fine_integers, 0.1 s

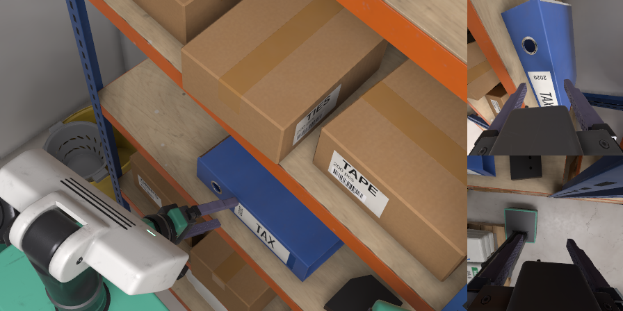R 301 -289 1210, 0 0 -100, 0 -100 0, 80. L 392 104 1023, 87 -17 -46, 44 -15 89, 68. Camera -20 -316 2280, 36 35 -87, 74 -68 3
30144,-28950,121046,31401,-5,-32,8000,39214,10352,102329,17200,13217,8712,6800

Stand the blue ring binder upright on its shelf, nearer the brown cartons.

30121,-29023,121027,31414,-2,-14,8000,38987,8424,102086,16168,14785,9160,6800
